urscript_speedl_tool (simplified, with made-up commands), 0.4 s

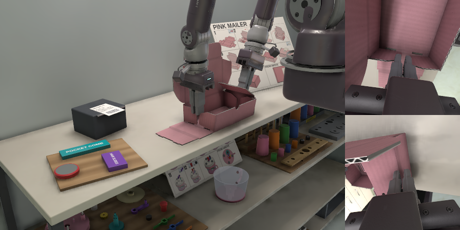R 230 325 1087, -28 92 -26, 68 38 63, 8. L 67 346 945, 3 100 8, 67 3 -74, 7. Base. Camera 404, -1 36 93, 100 3 0

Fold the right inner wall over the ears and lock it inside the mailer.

right: speedl(in_tool([-0.001, -0.018, 0.004, -0.84, -0.01, 0.00]), a=5)
right: rq_move(231)
left: speedl(in_tool([-0.001, 0.000, 0.000, 0.00, 0.00, 0.00]), a=5)
left: rq_move(228)
set_base([0.000, 0.000, 0.000])
